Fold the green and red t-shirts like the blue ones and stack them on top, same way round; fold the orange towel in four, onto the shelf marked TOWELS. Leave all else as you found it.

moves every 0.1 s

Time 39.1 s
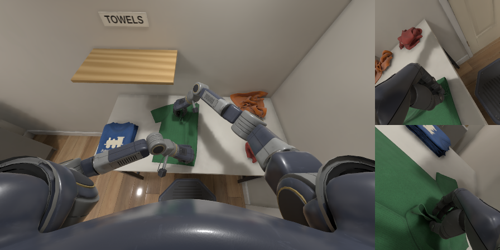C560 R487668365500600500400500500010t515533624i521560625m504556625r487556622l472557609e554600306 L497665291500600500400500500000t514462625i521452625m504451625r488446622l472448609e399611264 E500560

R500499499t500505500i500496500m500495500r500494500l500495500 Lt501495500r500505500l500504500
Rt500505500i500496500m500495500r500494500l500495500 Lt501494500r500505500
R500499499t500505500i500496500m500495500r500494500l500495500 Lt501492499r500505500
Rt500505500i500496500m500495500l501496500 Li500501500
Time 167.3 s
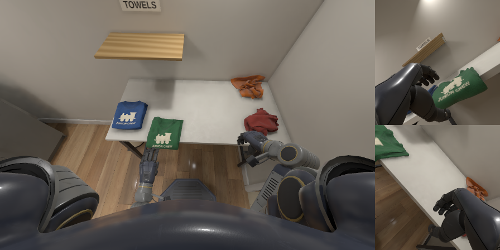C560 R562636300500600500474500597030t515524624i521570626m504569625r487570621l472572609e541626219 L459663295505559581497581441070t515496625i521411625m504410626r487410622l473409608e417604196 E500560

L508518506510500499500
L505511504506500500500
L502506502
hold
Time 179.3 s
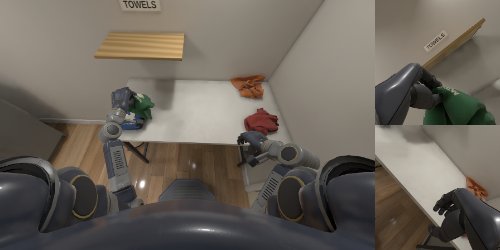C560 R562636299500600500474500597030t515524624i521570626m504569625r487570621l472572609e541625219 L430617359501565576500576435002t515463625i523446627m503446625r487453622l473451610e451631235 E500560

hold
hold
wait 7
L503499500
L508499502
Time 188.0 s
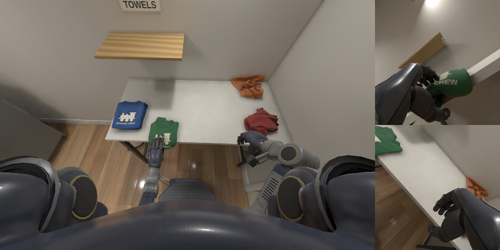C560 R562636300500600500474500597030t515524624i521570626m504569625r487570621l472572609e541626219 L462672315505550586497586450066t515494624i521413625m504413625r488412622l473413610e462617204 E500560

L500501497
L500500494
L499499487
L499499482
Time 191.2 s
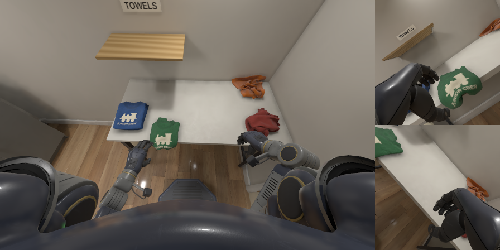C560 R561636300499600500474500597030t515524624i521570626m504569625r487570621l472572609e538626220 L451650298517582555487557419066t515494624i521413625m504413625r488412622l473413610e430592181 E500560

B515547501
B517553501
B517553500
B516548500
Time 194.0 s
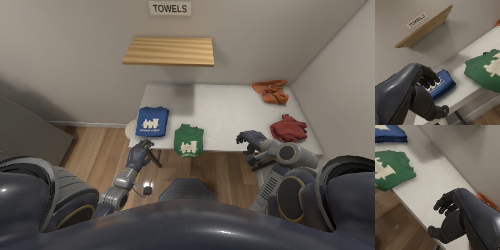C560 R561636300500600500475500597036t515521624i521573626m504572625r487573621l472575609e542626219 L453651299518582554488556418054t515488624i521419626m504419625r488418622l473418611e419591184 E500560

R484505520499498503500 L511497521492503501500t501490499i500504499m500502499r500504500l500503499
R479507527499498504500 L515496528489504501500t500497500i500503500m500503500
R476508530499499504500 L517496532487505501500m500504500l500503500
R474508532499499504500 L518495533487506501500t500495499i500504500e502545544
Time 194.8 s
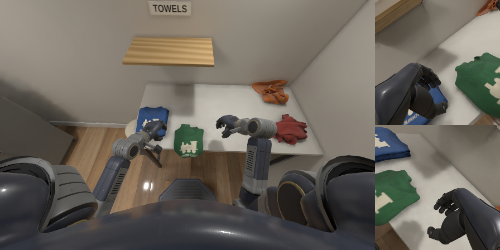C560 R540643325488599495469501595040t515519624i521575626m504574625r487575621l472576609e551631238 L467649324520596518474523406040t515480624i521426625m504425625r488425622l473423609e426624219 E500560

R475508531500499505500 L518496532486505501500
R477507528499498504500 L517496529488505501500
R480506524499498504500 L516496525490504501500
R485504517 L511497518492503501500
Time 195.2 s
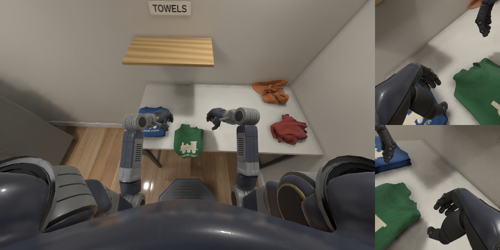C560 R530646337482598493467501594040t515519624i521575626m504574625r487575621l472576609e552631249 L474648336520598498467505406040t515481624i521426625m504425625r488425622l473423609e450631243 E500560

R490502509501500502500 L506497511495502501500
R495501503501500501500 L502498505
R498500500 L501499501500500500500
hold
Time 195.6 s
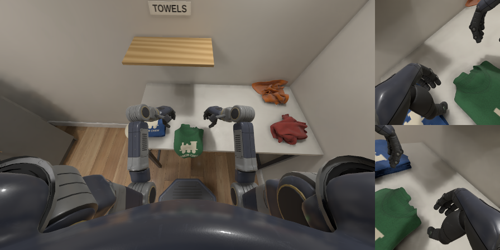C560 R527647340480598493467500594040t515519624i521575626m504574625r487575621l472576609e552631251 L475647340519598493465500406040t515481624i521426625m504425625r488425622l473423609e457630250 E500560

hold
R499500498500501500500 L501500498500499500500
R497502497501503500500 L503502497500497500500
R493504494501505500500 L505505495501495500500
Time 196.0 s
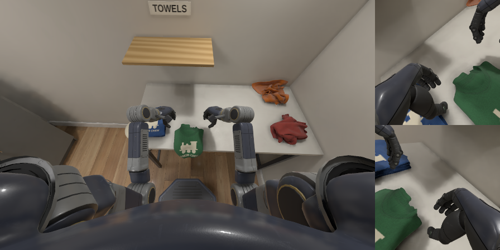C560 R526648340480598494469499595040t515519624i521575626m504574625r487575621l472576609e552631249 L476648339519598493467500406040t515481624i521426625m504425625r488425622l473423609e456631249 E500560

R491508492501507500500 L507507493502493499500
R490511492502509500500 L508510492502491499500
R490514491502510501500 L508514492502490499500
R491517492502510501500 L507517493502490500500
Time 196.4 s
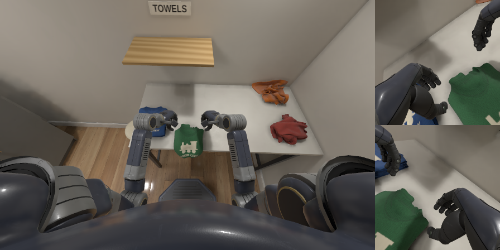C560 R522652337479598498481497598040t515519624i521575626m504574625r487575621l472576609e552631241 L479652337521598498479503402040t515481624i521426625m504425625r488425622l473423609e448631242 E500560

R493519493502510500500 L506519493502490500500
R494521494502508500500 L505521494502492499500
R496522495501506500500 L504522495501494499500
R497524496 L502524496501497500500
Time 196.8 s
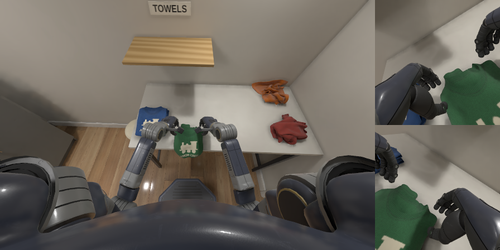C560 R520662335479598503493495600040t515519624i521575626m504574625r487575621l472576609e553630234 L482661335521598503491505401040t515481624i521426625m504425625r488425622l473423609e440631236 E500560

R498524497 L502524497
R500518497 L501519497
R500511498 L501511498500500500500
R500505499 L500505499
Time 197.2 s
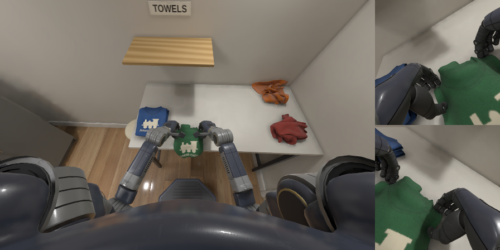C560 R519669334479598503494495600040t515519624i521575626m504574625r487575621l472576609e553630232 L482669334521598504492506401040t515481624i521426625m504425625r488425622l473423609e437630235 E500560

hold
hold
hold
Rt500504500i500495500m500496500r500497500l500496500 L500502499t500498501i500503500m500503500r500504500l500503500
R500502498t500505500i500494500m500495500r500495500l500494500 L500502498t500496500i500505500m500505500r500505500l500505500
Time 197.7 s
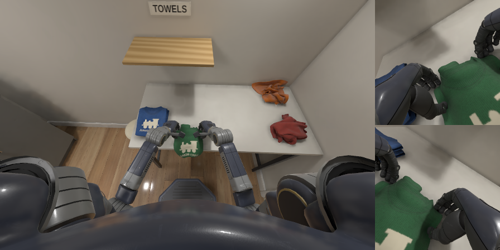C560 R519670335479598503494495600039t515519624i521574626m504574625r487575621l472576609e553630232 L482669334521598503492505400039t515480624i521427625m504426625r488426622l473424609e438630235 E500560

Ri500494500m500495500 Lr500505500
R500502498t499504500i500493500m500495500r500495500l500495500 L499502498t500495500i500505500m500505500r500505500l500505500
R501502498t499504500i500493500m500495500r500496500l500495500 Li501505500m500505500r500505500l500505500
R501502498t499504500i500493500m500495500r500496500l500495500 L500502498i501505500m500505500r500505500l500505500
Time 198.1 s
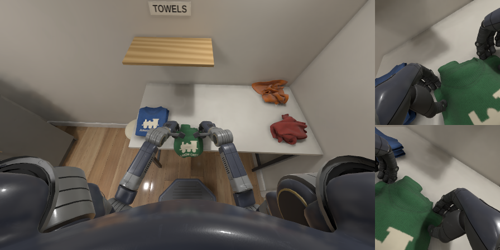C560 R519670334479598503494495600027t516524624i521565626m504567625r487568621l472569609e553630232 L482669334521598503492505400029t516476624i521433625m504432625r488432622l472430609e437630235 E500560

R500502498t499504500i500493499m500495500r500496500l500495500 Lt499496500i500505500m500505500r500505500l500505500
R500502498t499504500i500493499m500495500r500496500l500495500 Lt499496500i500505500m500505500r500505500l500505500
Rt499505500i500493500m500495500r500496500l500495500 L499502499t500495500i500505500m500505500r500505500l500505500
R501502498t499505500m500495500r500496500l500495500 L499502498t500495500i500505500m500505500r500505500l500505500
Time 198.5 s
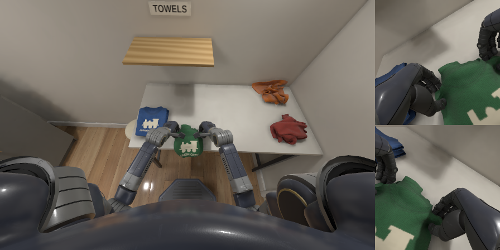C560 R519670334479598503494495600017t516527625i521558626m504561626r487563621l472562609e553630231 L482669334521598503492505400020t516473625i521439626m504438625r488438622l472436609e437630235 E500560

Rt499505500i500494500m500494500r500496500l500495500 Lt499494500i500506500m500505500r500505500l500505500
R500502498t499506500i500493499m500494500r500496500l500495500 Lt499494500i500506500m500506500r500506500l500505500
Rt499506500i499493499m500494500r500495500l501495500 L499502499t499494500i500506500m500506500r500506500l500505500
Rt499507499i499493498m500494499r500495500l501495500 Lt499493499i500507499m500506499r500506500l500505500
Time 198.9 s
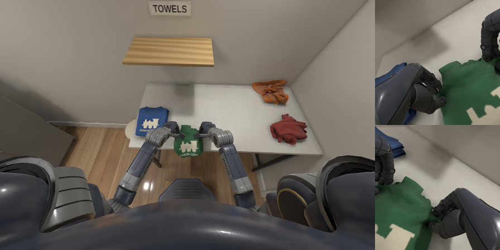C560 R519670333479598503494495600007t516531625i522553626m504555626r487558621l472556609e554630231 L482669333521598504492505400011t516470625i521444626m504444626r488445622l472442609e436630235 E500560

Rt499503499m500494499r500495500l500495500 Lt499492499i500507499m500506499r500506500l500506500
R500503499m500494499r500495500l500495500 L500503499t499496499i500507498m500506499r500506500l500506500
Rt499509498m500498499r500492500l500496500 Li499506498m500506500l501505500
Rt500520494i499490496m501497497 Lm500506499
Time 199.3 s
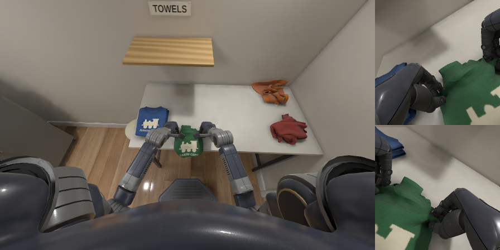C560 R519670333479598504494495600005t516531625i521551626m504550626r487552622l472550609e554630231 L482669333521598504492506400004t516468625i522449626m503449626r488452622l472449610e436630234 E500560

R500502499500500500500t502530489i498485494m501495496 Lt500486496i499506498m501503498
R501502499t502531487i498483493m501493496 L499503499t502475491i499511495m501504496
Lt503467486i498516493m501506495
Rt502529487i502481492m500492496
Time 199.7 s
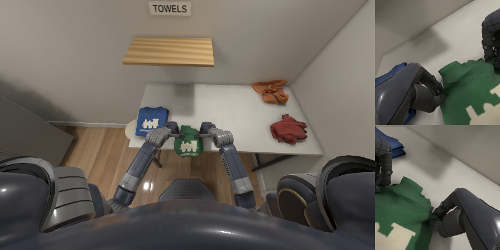C560 R519670333479598504494495600001t517535624i520552626m504551625r487547621l472549609e554630230 L482669333521598504492506400001t516465624i522450625m504449625r488453622l473451609e436630234 E500560

R500502499t501530487
Rm500491496
Lm501507497
hold
Ri500480491m502492496
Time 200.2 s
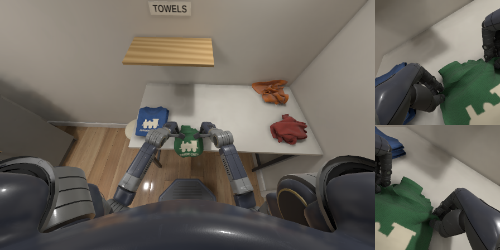C560 R519670333479598504494495600001t517535624i519553626m503550625r487547621l472549609e554630230 L482670333521598504492506400000t517464624i523450626m504449625r488453622l473451609e436630234 E500560

L499501499m501508496
R501498499 L499498498
R501494498501500500500 L499494498501500500500
R501485496503500500500 L499485496502500500500
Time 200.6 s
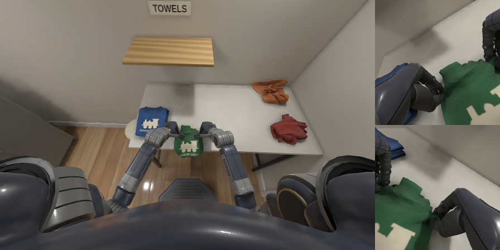C560 R520668332479598505494494600001t517536624i520553626m504550625r487547621l472549609e554630229 L482668332521598505492506401000t517464624i523450626m504450625r488453622l473451609e436630234 E500560

R501476494504500500500 L499476494503500500500
R500469493504500500500 L499469493504500500500
R501465493504500500500 L499466494505500500500e492499499
R502465494504500500500 L499465495505500499500
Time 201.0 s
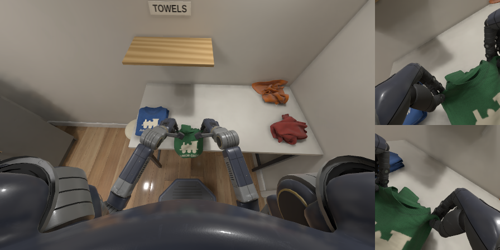C560 R520654330479597511494488599001t517536624i520553626m504550625r487547621l472549609e554629227 L482654330521597511492513401000t517463624i523449626m504450625r488453622l473451609e432629232 E500560

R501465496505500500500 L499464496504500499500
R501464497505500501500 L499464497505500500500
R501464497506500501500 L500464498506500500500
R501464499507500500500 L500464498507500499500
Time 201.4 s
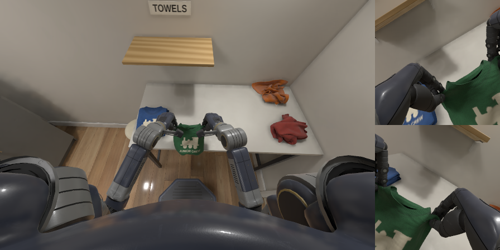C560 R520639329478596519494479598001t517536624i520553626m504551625r487547621l472549609e554629226 L481638330522596519492521402000t517463624i523449626m504450625r488453622l473451609e433629233 E500560

R500464499507500500500 L499464499507500499500
R500464500507500501500 L499464500507500500500
R501464500507500501500 L500464501507500500500
R501464501507500500500 L500465501507500499500
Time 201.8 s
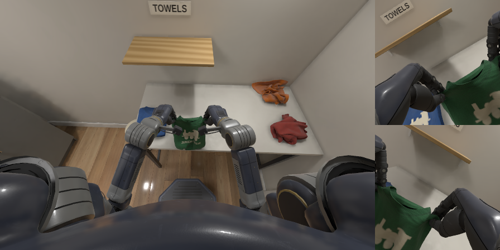C560 R521623330477593529495469595001t517536624i520553626m504551625r487547621l472549609e554630230 L481623331523593529492531405000t517463624i523449626m504450625r488453622l473451609e437630235 E500560

R501464501507500500500 L499464501507500499500i496517492
R500464501507500500500 L499464502507500499500
R500464501507500501500 L500464502507500499500
R500465502508500501500 L500465502507500500500
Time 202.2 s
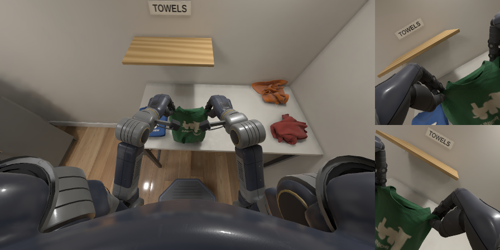C560 R521607332477589539495459591001t517536624i520553626m504551626r487547621l472549609e553631239 L481607332524589538493541409000t517463624i523449626m504449625r488453622l473451609e446631241 E500560

R501465502508500500500 L500465502508500500500
R501465503507500500500 L500465503508500499500
R500465503507500501500 L500465503507500499500e534495522
R500465504507500501500 L500465505507500500500e537492524
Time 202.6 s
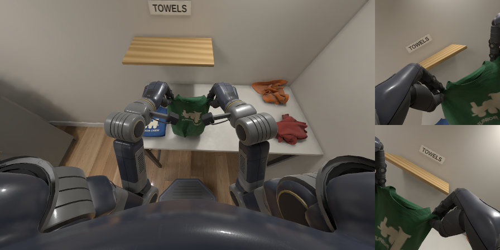C560 R521592334476584549495449586001t517536624i520553626m504551626r487547621l472549609e552631252 L481591334525584548493551414000t517463624i523449626m504449625r488453622l473451609e458630250 E500560

R500466506507500500500 L500466506507500500500t502472488
R500466507507500500500 L500466507507500499500
R500466508506500500500 L500466508506500499500
R500466509506500500500 L500466509506500499500
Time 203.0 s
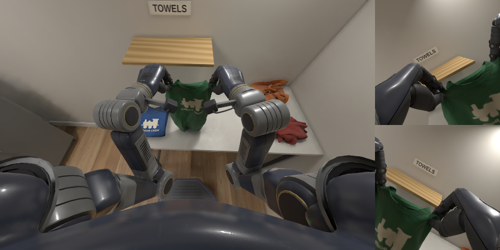C560 R521577338476579557495441581001t517536624i520554626m504551626r487547621l472549609e549627270 L481577338525579556494559419000t517462624i524448626m504449625r488453622l473451609e472625262 E500560

R500466510507500501500 L500466509507500499500
R500466510507500501500 L500466510507500500500
R500466510507500500500 L500466510507500500500
R500469510507500500500 L500469510507500499500
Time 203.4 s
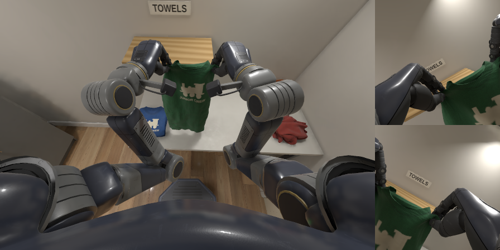C560 R521562343476573564496433574001t517537624i520554627m504551626r487547621l472549609e547620285 L481562343526573564494567426000t517462624i524448626m504449625r488453622l473451609e481616274 E500560

R500473509506500501500 L500474509506500499500
R500481506504500500500 L499481506504500499500
R500488503503500500500 L499488503503500500500
R500494501 L500494501
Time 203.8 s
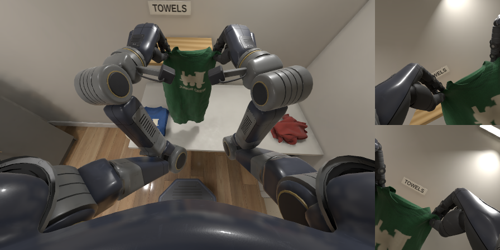C560 R521555346475569568496429571001t517537624i520554627m504551626r487547621l472549609e547615292 L481555346526569567494571430000t517462624i524448626m504449625r488453622l473451609e484610280 E500560

hold
hold
hold
hold
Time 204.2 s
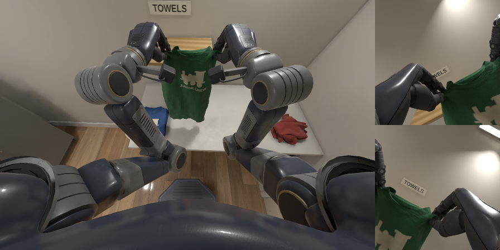C560 R521555346475569568496429570001t517537624i520554627m504551626r487547621l472549609e547614293 L481555347526569567494571430000t517462624i524448626m504449625r488453622l473451609e484610280 E500560

hold
R499499497
hold
hold
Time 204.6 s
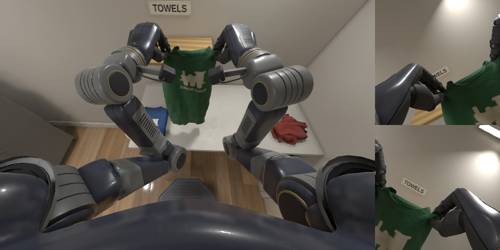C560 R521555346475569568496429570001t517537624i520554627m504551626r487547621l472549609e547614293 L481555347526569567494571430000t517462624i524448626m504449625r488453622l473451609e484610280 E500560

hold
hold
hold
hold
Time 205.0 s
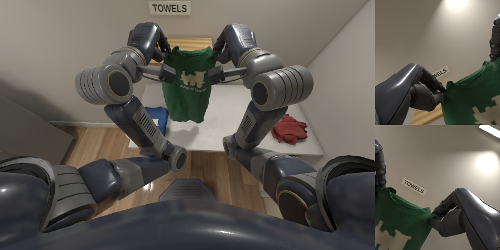C560 R521555346475569568496429570001t517537624i520554627m504551626r487547621l472549609e547614293 L481555347526569567494571430000t517462624i524448626m504449625r488453622l473451609e484610280 E500560

B501495500
B503485500
B505474500
B508464501
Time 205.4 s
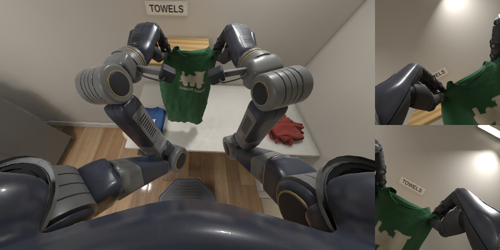C560 R522555346476569568496429570001t517537624i520554627m504551626r487547621l472549609e547614293 L482555347526569567494571430000t517462624i524448626m504449625r488453622l473451609e484610280 E500560

L507499499 B510454501
B511447500
R501500499 B512442500
B512439501
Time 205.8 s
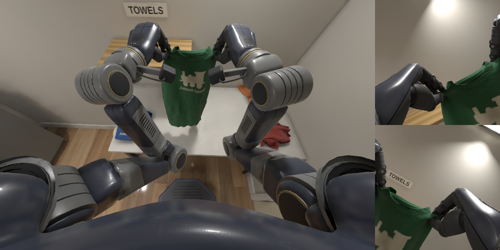C560 R521555346475569568496429570001t517537624i520554627m504551626r487547621l472549609e543614292 L481555346526569567494571430000t517462624i524448626m504449625r488453622l473451609e481610279 E500560

B513437501
B512438501
B512442501
B511447500
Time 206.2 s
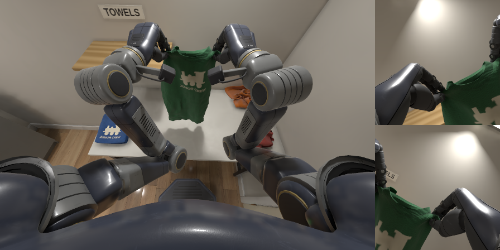C560 R521555346475569568496429570001t517537624i520554627m504551626r487547621l472549609e543614292 L481555346526569567494571430000t517462624i524448626m504449625r488453622l473451609e480610279 E500560

B510454500
B508462500
B505472501
B503483500
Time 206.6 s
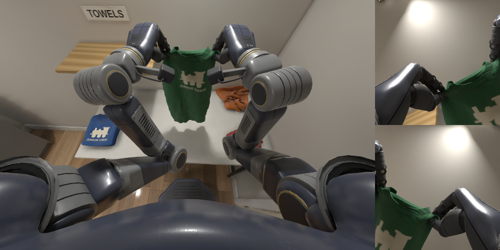C560 R520555345475569568496429570001t517537624i520554627m504551626r487547621l472549609e544614292 L480555346526569567494571430000t517462624i524448626m504449625r488453622l473451609e482610280 E500560

hold
hold
hold
hold
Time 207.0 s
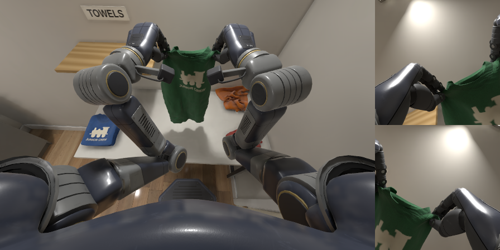C560 R521555346475569568496429570001t517537624i520554627m504551626r487547621l472549609e547614293 L481555346526569568494571430000t517462624i524448626m504449625r488453622l473451609e485610281 E500560

hold
hold
hold
hold
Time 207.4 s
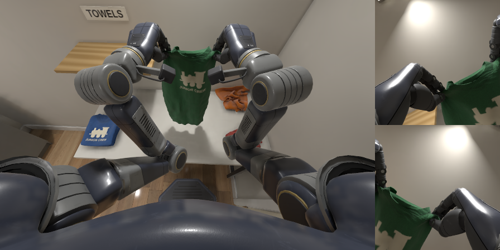C560 R521555346475569568496429570001t517537624i520554627m504551626r487547621l472549609e546614292 L481555346526569567494571430000t517462624i524448626m504449625r488453622l473451609e484610280 E500560

hold
hold
hold
hold
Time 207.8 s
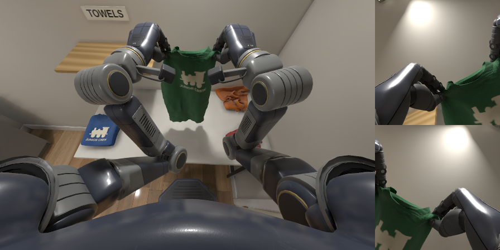C560 R521555346475569568496429570001t517537624i520554627m504551626r487547621l472549609e547614292 L481555346526569567494571430000t517462624i524448626m504449625r488453622l473451609e484610280 E500560

hold
hold
hold
hold
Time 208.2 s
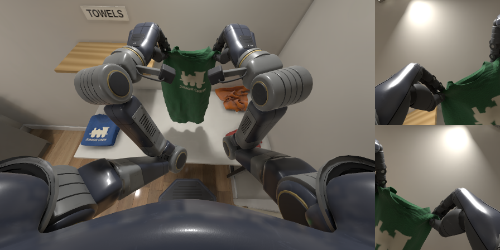C560 R521555346475569568496429570001t517537624i520554627m504551626r487547621l472549609e546614292 L481555346526569567494571430000t517462624i524448626m504449625r488453622l473451609e484610280 E500560

hold
hold
hold
hold
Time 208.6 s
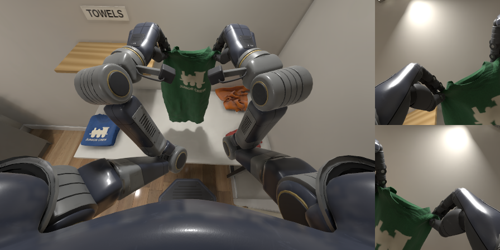C560 R521555346475569568496429570001t517537624i520554627m504551626r487547621l472549609e546614292 L481555346526569567494571430000t517462624i524448626m504449625r488453622l473451609e484610280 E500560

hold
hold
hold
hold
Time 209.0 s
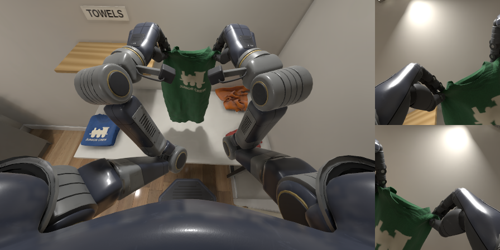C560 R521555346475569568496429570001t517537624i520554627m504551626r487547621l472549609e546614292 L481555346526569567494571430000t517462624i524448626m504449625r488453622l473451609e484610280 E500560

hold
hold
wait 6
R500499499
R500500502 L500500502
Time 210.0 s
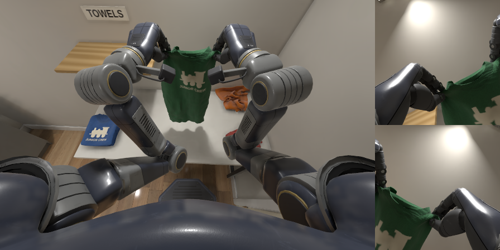C560 R521555346475569568496429570001t517537624i520554627m504551626r487547621l472549609e547614292 L481555346526569567494571430000t517462624i524448626m504449625r488453622l473451609e484610280 E500560

R500500506 L500500506
R500501512 L500501513
R500501519 L500501519
R501502524 L500502524
